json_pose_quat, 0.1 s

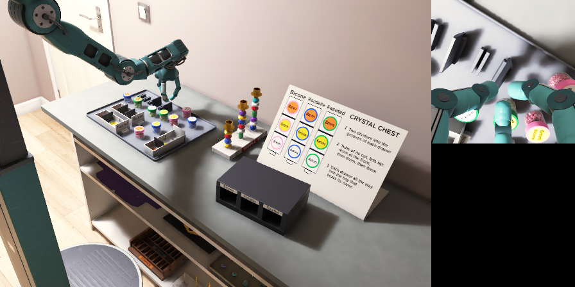R 587 62 927, 0 1 -100, -1 -100 -1, 13, tips 0 -15 153, 13 7 152, -13 7 152. Base. Camera -388 -1073 1728, 62 54 -57, 68 -74 3
{"arm": {"position": [0.587, 0.062, 0.927], "rotation": [0.003, -1.000, 0.006, 0.000], "gripper": 0.013, "thumb": [0.000, -0.015, 0.153], "index": [0.013, 0.007, 0.152], "middle": [-0.013, 0.007, 0.152]}, "base": [0.000, 0.000, 0.000]}

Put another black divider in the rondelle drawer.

{"arm": {"position": [0.587, 0.062, 0.925], "rotation": [0.002, -1.000, 0.006, 0.000], "gripper": 0.017, "thumb": [0.000, -0.018, 0.152], "index": [0.015, 0.009, 0.152], "middle": [-0.015, 0.009, 0.152]}}
